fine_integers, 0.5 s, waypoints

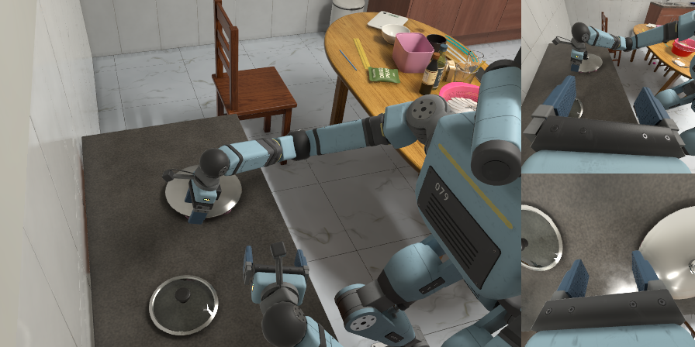R 713 -326 132, 36 -2 -93, -6 -100 0, 70. L 612 44 342, -21 -95 -21, -96 25 -13, 94. Camera 842 612 1141, -24 -69 -68, -96 29 4
71299,-32612,13162,30806,-925,5663,7001,61231,4432,34204,10919,-15733,10445,9400

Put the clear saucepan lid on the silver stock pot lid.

77735,-13321,11418,31081,3174,5998,7001,61221,4447,34207,10916,-15730,10448,9400
